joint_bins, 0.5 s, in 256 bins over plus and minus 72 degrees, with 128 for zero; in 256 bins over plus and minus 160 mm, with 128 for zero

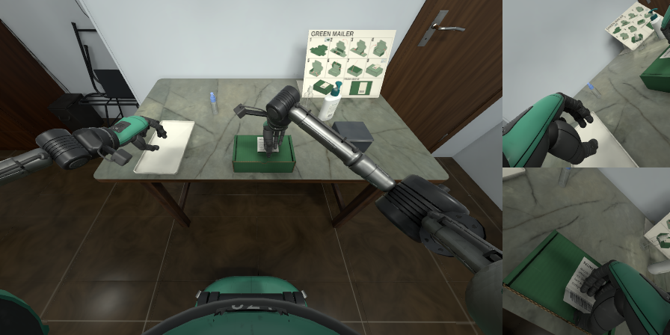R joints 56 21 -52 90 32 -90 48, 552 -58 842, -23 1 -97, 97 -2 -23, 30, tips 15 21 124, 21 64 125, 4 67 125, -12 66 122, -27 67 109. L joints 19 82 -29 118 40 -20 39, 532 293 902, 40 -13 -91, -86 30 -42, 26, tips 15 -26 124, 24 -68 126, 6 -67 125, -10 -40 66, -21 -39 59. Torso joints 238. Base. Head 0 45. Camera 136 0 1282, 61 0 -79, 0 -100 0

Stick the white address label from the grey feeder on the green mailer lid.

125 131 127 136 124 128 132 133 128 115 129 128 143 129 128 140 129 128 141 128 128 141 128 128 128 128 128 128 128 129 69 128 128 128 128 128 128 128 128 128 128 128 128 128 128 128 128 128 128 128 128 128
